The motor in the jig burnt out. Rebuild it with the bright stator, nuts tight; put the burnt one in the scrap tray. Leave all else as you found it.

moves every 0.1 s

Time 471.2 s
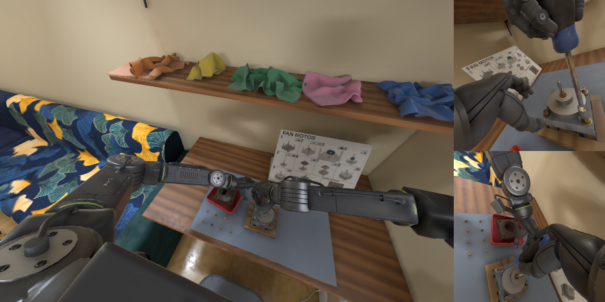C545 R526629313497600494475505597021t512521604i520554606m505556605r491536547l482535543e605566269 L526656332542589481413533464049t513492604i520430606m505430605r492466555l482467550e424591314

R500499500502547500500e480523514
R500497500501524500500
R499496499501502500500
R499495499500486500500
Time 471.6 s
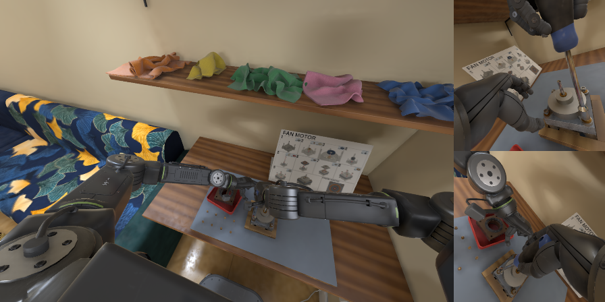C545 R526628313495600496501504600021t512521605i520554606m505556605r491536547l482535543e601571271 L526655332542589481413533464049t513492604i520430606m505430605r492466555l482467550e425590314

R500496498500469500500
R500497497499451500500e518475487
R500499497500438500500
R500499497500434501500
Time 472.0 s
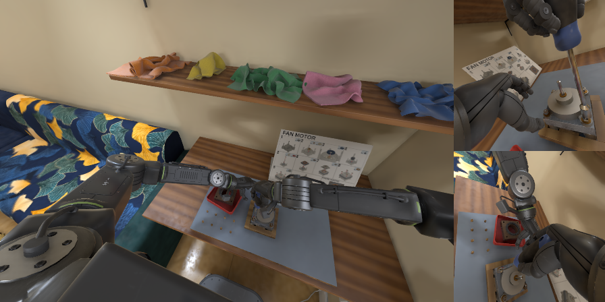C545 R526628312500600493450506586021t512521605i520554606m505555605r491536547l482535543e605565268 L526655332542589481413533464049t513492604i520430606m505430605r492466555l482467550e424590314

R500498498500435501500
R500497500500438502500
R500496501501440502500
R499497501500439502500
